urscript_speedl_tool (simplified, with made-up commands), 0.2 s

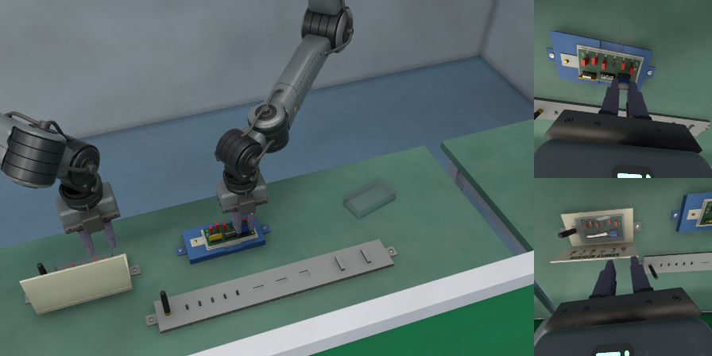R -318 809 652, 0 100 0, 91 0 42, 28. L -59 907 781, 0 100 0, 95 0 31, 18. Base. Camera 969, -1 70 71, 100 1 0

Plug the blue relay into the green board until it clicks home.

right: speedl(in_tool([0.000, 0.000, 0.000, 0.00, 0.00, 0.00]), a=5)
right: rq_move(178)
left: speedl(in_tool([-0.001, 0.001, 0.011, 0.00, 0.00, 0.00]), a=5)
left: rq_move(226)
set_base([0.000, 0.000, 0.00])
